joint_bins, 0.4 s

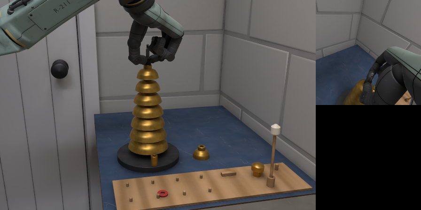R joints 17 15 106 34 -97 -20, 598 -6 241, -11 29 -95, 94 35 0, 2, tips 23 39 129, 25 68 130, 8 54 75, -13 52 67. Torso joints 837. Base. Camera 411 -748 400, 26 91 -32, 96 -27 0

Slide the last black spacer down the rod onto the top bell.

128 128 129 128 127 128 8 128 121 131 127 136 132 128 128 128 128 128 128 128 128 128 128
